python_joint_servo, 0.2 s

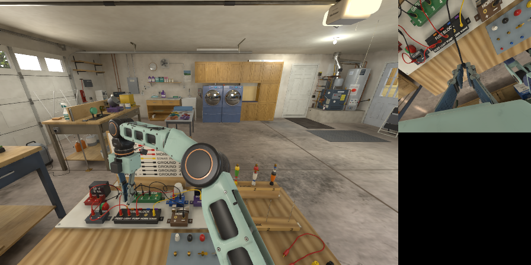R joints -20 49 51 54 -29 92 76, 453 421 247, -13 4 -99, -30 -96 0, 11. Torso joints 323. Base. Camera 13 136 681, 94 1 -34, 1 -100 0
arm.servo_j([-0.343, 0.853, 0.888, 0.949, -0.498, 1.601, 1.328])
arm.gripper.move(0.011)
torso.move(0.323)
base.move(0.000, 0.000, 0.000)

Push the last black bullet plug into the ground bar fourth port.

arm.servo_j([-0.401, 0.840, 0.841, 0.865, -0.604, 1.624, 1.227])
arm.gripper.move(0.000)
